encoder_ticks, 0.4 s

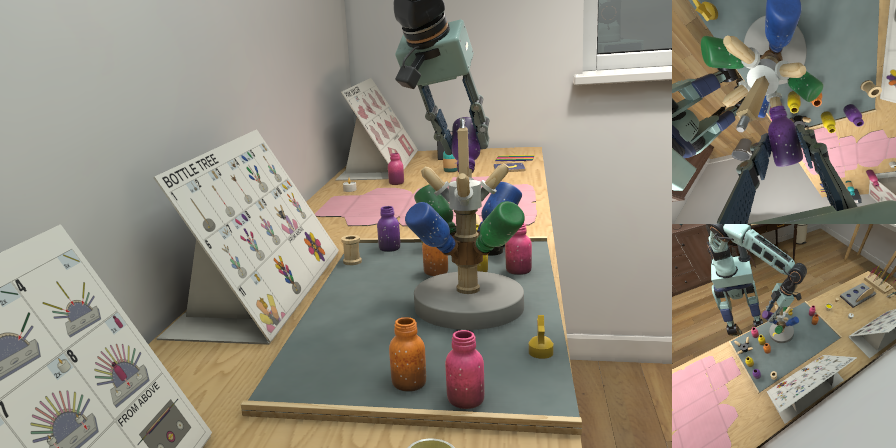R joints -15 45 34 74 -39 92 -48, 497 210 268, -7 -46 -89, 97 16 -16, 43. Torso joints 414. Base. Camera 59 1218 458, 55 -79 -28, -83 -55 -8
1878,2565,2432,2894,1604,3094,1498,43,414,0,0,2048

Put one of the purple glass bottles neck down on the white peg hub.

1864,2579,2430,2894,1603,3084,1514,33,414,0,0,2048
